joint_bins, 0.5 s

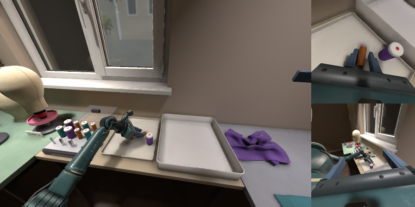R joints 14 52 67 138 -50 83 -4, 235 -274 430, 58 81 -7, 81 -57 17, 110. L joints 38 13 -28 81 -122 72 -39, 577 30 31, 30 -67 -67, -91 -41 0, 32. Torso joints 319. Base. Camera 119 -9 493, 86 -9 -50, -10 -99 0

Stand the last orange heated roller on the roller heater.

128 128 128 128 128 128 128 255 179 114 96 107 107 190 169 92 128 128 128 128
